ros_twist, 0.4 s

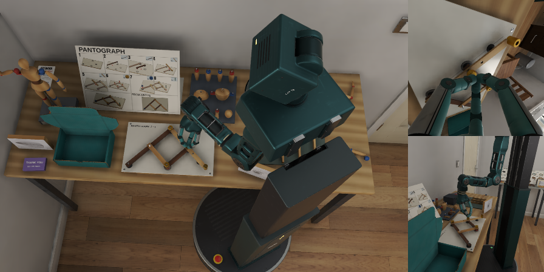R 322 128 871, -30 39 -87, -55 68 49, 0, tips 0 -7 152, 7 4 153, -7 4 153. Base. Camera -245 355 2328, 36 -19 -92, -48 -88 0

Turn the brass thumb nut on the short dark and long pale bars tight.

twist: {linear: {x: 0.000, y: 0.001, z: -0.034}, angular: {x: 0.01, y: 0.02, z: -0.50}}
gripper: {position: 0.000}
thumb: {thumb_x: 0.000, thumb_y: -0.005, thumb_z: -0.003}
index: {index_x: 0.000, index_y: 0.000, index_z: 0.000}
middle: {middle_x: 0.000, middle_y: 0.000, middle_z: 0.000}
cmd_vel: {linear: {x: 0.000, y: 0.000}, angular: {z: 0.000}}
